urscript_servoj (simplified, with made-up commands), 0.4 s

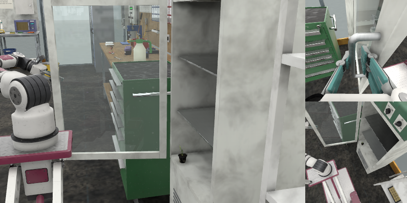R joints -44 83 -82 65 15 85 -89, 856 -57 441, -26 -86 -43, -96 28 2, 25. Torso joints 408. Camera -878 -195 814, 93 -21 -29, -22 -98 -1
servoj([-0.7641, 1.4454, -1.4265, 1.1430, 0.2675, 1.4756, -1.5461])
rq_move(202)
set_torso([0.408])

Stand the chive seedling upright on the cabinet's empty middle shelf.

servoj([-0.8021, 1.4264, -1.4178, 1.0599, 0.2556, 1.5848, -1.5221])
